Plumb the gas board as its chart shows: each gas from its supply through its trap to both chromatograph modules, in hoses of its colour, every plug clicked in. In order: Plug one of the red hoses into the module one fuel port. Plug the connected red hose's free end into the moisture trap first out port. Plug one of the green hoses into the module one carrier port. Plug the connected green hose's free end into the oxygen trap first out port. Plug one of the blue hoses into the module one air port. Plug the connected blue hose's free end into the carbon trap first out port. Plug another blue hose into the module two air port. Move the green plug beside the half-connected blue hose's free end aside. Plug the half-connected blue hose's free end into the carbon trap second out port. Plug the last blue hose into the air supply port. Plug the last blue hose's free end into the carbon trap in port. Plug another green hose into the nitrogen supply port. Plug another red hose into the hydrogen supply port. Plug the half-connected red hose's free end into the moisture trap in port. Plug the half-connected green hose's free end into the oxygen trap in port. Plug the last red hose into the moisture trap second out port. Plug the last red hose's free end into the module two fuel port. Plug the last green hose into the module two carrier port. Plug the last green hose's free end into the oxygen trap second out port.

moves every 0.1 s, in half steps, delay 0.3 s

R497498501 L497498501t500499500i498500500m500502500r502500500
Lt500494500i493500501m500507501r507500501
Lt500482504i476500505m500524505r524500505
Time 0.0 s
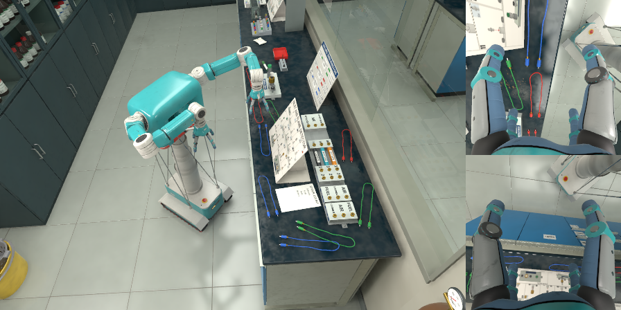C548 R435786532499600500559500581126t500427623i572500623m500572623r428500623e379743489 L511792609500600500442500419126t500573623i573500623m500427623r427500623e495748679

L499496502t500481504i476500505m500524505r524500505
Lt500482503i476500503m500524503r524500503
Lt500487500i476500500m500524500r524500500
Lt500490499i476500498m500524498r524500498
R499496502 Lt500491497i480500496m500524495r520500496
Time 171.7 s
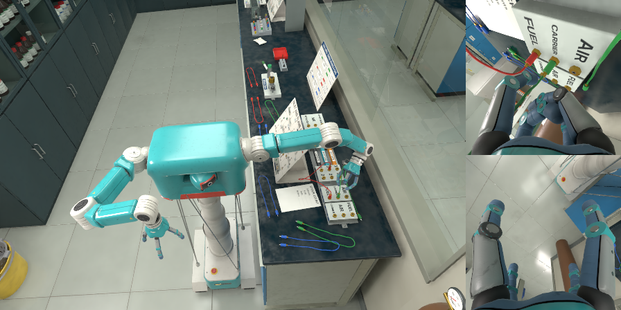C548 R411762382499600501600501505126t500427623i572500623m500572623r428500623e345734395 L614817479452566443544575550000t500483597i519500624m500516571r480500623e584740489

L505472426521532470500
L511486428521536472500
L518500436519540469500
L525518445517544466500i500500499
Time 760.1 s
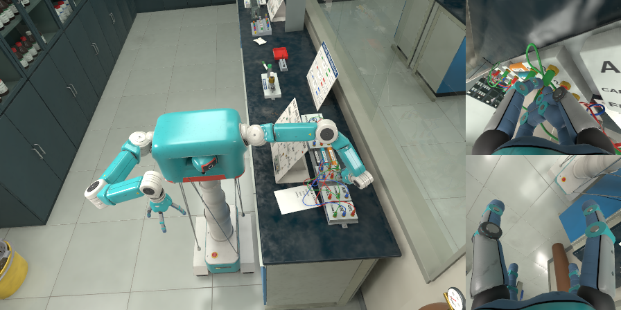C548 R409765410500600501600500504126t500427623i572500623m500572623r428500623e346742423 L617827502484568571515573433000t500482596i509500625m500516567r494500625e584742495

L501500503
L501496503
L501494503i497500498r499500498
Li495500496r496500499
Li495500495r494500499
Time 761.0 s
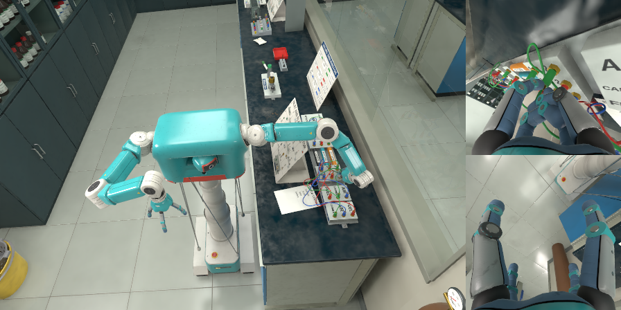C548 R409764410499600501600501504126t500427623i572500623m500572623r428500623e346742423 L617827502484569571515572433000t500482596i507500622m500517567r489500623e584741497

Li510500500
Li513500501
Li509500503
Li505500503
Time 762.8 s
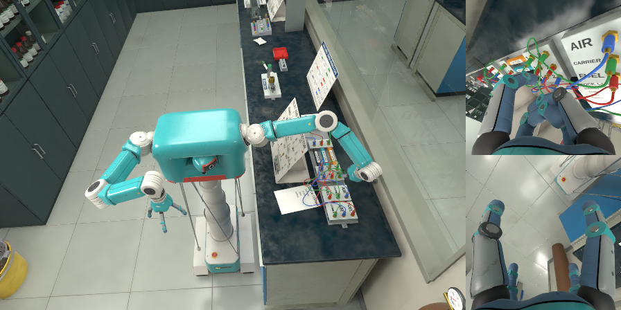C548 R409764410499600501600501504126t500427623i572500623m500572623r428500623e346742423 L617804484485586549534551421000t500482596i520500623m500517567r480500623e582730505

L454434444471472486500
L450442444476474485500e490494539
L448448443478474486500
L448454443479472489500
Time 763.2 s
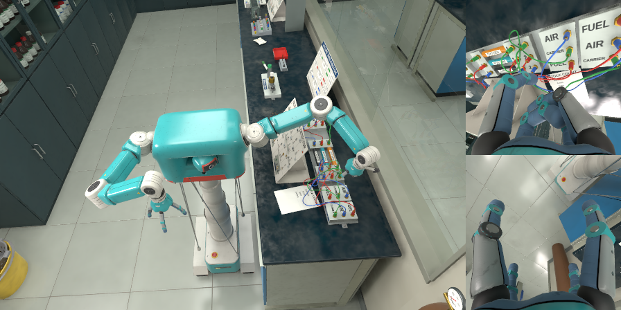C548 R409764410499600501600501504126t500427623i572500623m500572623r428500623e346742423 L610791473489596527554529421000t500482596i520500623m500517567r480500623e578723518

L447458445480472490500
L448464448483474489500
L454474455486478492500
L460480461489484495500
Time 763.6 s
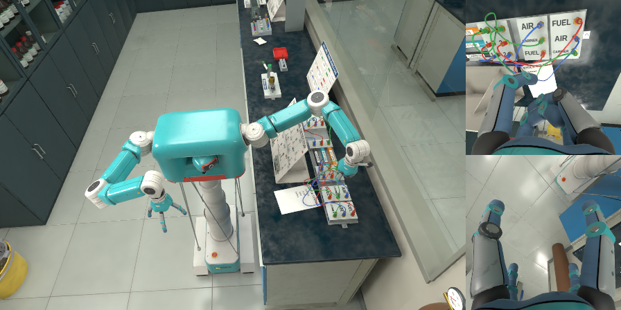C548 R409765410499600501600501504126t500427623i572500623m500572623r428500623e346742423 L598781460495599509571510430000t500482596i520500623m500517567r480500623e577723523

L468484467494492498500
L474486474
L485492485
L495496496
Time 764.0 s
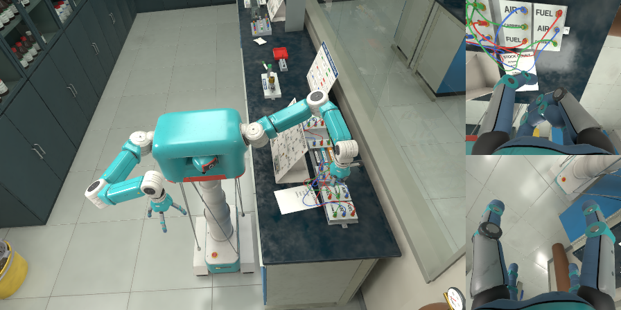C548 R409765410499600501600501504126t500427623i572500623m500572623r428500623e346742423 L590776450499600501579501439000t500482596i520500623m500517567r480500623e577723521

hold
hold
Lt500504506i497500500m500494531r503500500
Lt500532525i505500500m500459555r495500500
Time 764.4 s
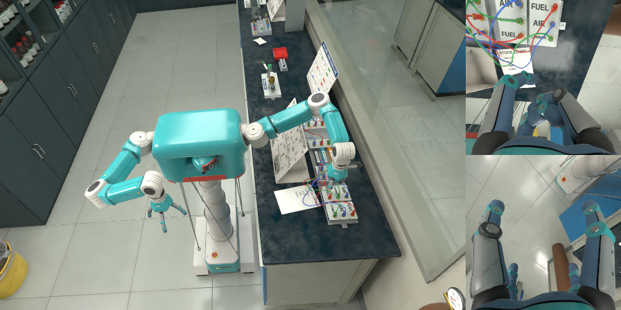C548 R409764410499600501600501504126t500427623i572500623m500572623r428500623e346742423 L588775448499600501579501439000t500482596i520500623m500516567r480500623e578723519

Lt500548526i514500500m500455552r486500500
Lt500549516i520500500m500449538r481500500
Lt500536505i524500500m500457514r477500500
Lt500528501i529500500m500466505r471500500
Lt500530500i527500500m500465502r469500500
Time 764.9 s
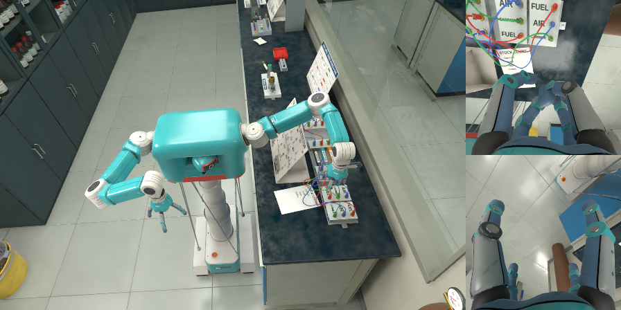C548 R409765410499600501600501504126t500427623i572500623m500572623r428500623e346742423 L588776448499600501579501439031t500526623i530500623m500481619r470500623e578723519

Lt500527499i527500499m500468500r472500499
Lr483500499
Lt500508499i510500499m500489498r492500499
Lt500500501m500496499
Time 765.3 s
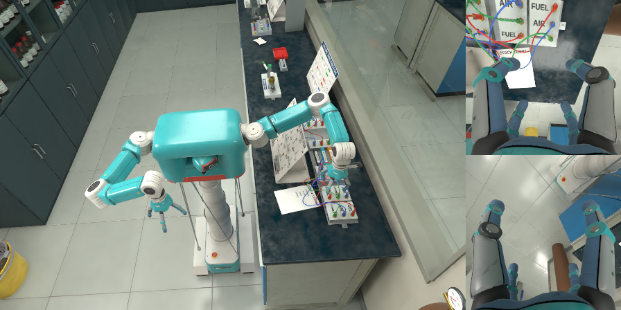C548 R409765410499600501600501504126t500427623i572500623m500572623r428500623e346742423 L588776448499600501579501439102t500560624i559500624m500444625r440500625e578723519

Lt500501500
hold
hold
hold
hold
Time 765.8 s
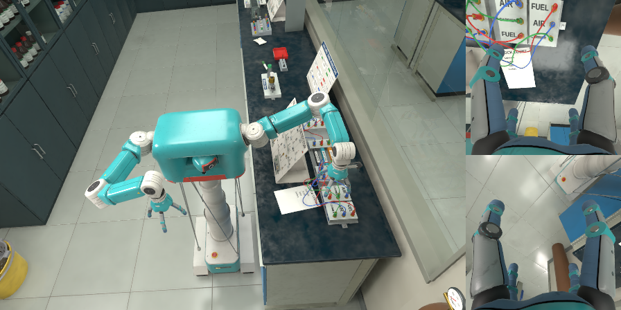C548 R409765410499600501600501504126t500427623i572500623m500572623r428500623e346742423 L588776448499600501579501439126t500572623i573500623m500427623r428500623e578723519

hold
hold
hold
hold
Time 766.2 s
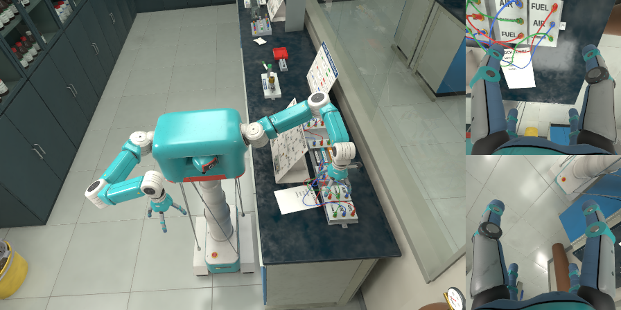C548 R409765410499600501600501504126t500427623i572500623m500572623r428500623e346742423 L588776448499600501579501439126t500573623i573500623m500427623r428500623e578723519

hold
hold
hold
hold
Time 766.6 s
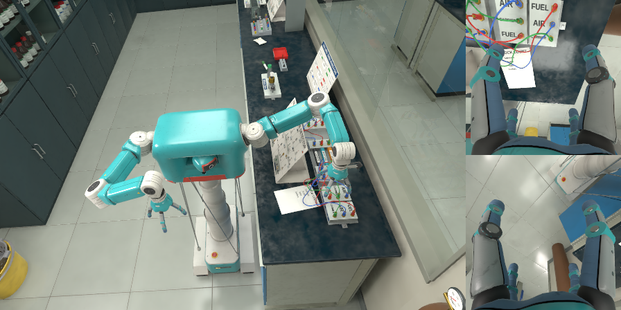C548 R409765410499600501600501504126t500427623i572500623m500572623r428500623e346742423 L588776448499600501579501439126t500573623i573500623m500427623r428500623e578723519

done
